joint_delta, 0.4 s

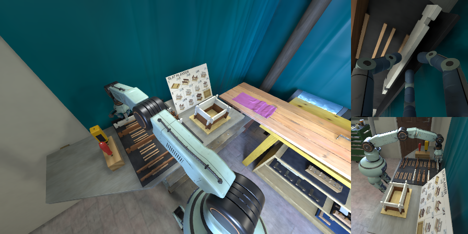R joints -9 63 36 -3 66 10, 716 115 76, 15 0 -99, 99 0 15, 32, tips 0 -24 147, 21 12 147, -20 12 147. Torso joints 290. Base. Head -36 47. Camera 36 163 691, 55 -40 -73, -59 -81 0

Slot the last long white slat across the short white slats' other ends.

R500520495500491500478t500508498i491495497m508495498 B500500500
